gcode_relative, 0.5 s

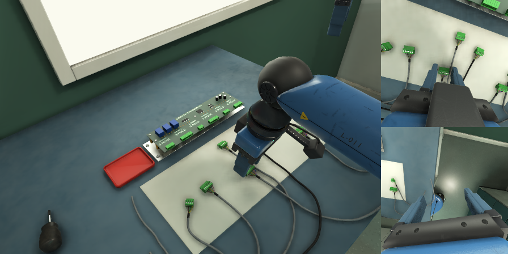R 645 -104 174, 1 0 -100, 52 -86 0, 94. L 486 292 25, 21 7 -97, 30 -95 0, 35. Camera 206 530 459, 69 -29 -67, -46 -88 -9

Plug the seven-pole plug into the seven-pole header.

T2 G91 G1 X0.2 Y0.0 Z-4.6
